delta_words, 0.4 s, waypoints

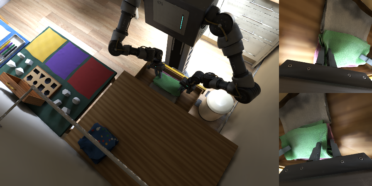R 61 1226 637, 9 90 -42, -75 34 57, 31. L 222 1226 510, -42 91 -3, -75 -33 57, 9. Base. Camera 1949, -7 93 37, 100 8 0

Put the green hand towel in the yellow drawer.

R left 24 up 11 away 15 tipaway 3 tipleft 4 open 26 L right 21 up 11 near 18 tipnear 3 tipright 4 open 49 B500500500
